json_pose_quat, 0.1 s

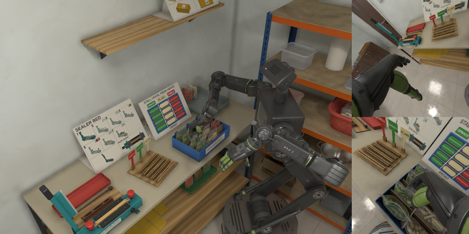R 455 -105 102, 0 35 -94, 92 -37 -14, 19, tips 15 30 124, 23 63 125, 6 64 125, -10 40 66, -21 39 59. L 308 360 344, 0 0 -100, -100 0 0, 96, tips 15 12 123, 21 -106 124, 4 -106 125, -13 -107 122, -28 -104 102. Base. Camera 554 1342 1361, 1 -80 -60, -100 2 -4
{"right": {"position": [0.455, -0.105, 0.102], "rotation": [0.148, -0.823, -0.540, -0.098], "gripper": 0.019, "thumb": [0.015, 0.030, 0.124], "index": [0.023, 0.063, 0.125], "middle": [0.006, 0.064, 0.125], "ring": [-0.010, 0.040, 0.066], "little": [-0.021, 0.039, 0.059]}, "left": {"position": [0.308, 0.360, 0.344], "rotation": [0.001, 0.707, -0.707, 0.000], "gripper": 0.096, "thumb": [0.015, 0.012, 0.123], "index": [0.021, -0.106, 0.124], "middle": [0.004, -0.106, 0.125], "ring": [-0.013, -0.107, 0.122], "little": [-0.028, -0.104, 0.102]}, "base": [0.000, 0.000, 0.000]}

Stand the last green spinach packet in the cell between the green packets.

{"right": {"position": [0.455, -0.105, 0.105], "gripper": 0.038, "thumb": [0.015, 0.021, 0.124], "index": [0.024, 0.072, 0.125], "middle": [0.007, 0.072, 0.125], "little": [-0.021, 0.040, 0.059]}, "left": {"rotation": [0.000, 0.707, -0.707, 0.000]}}
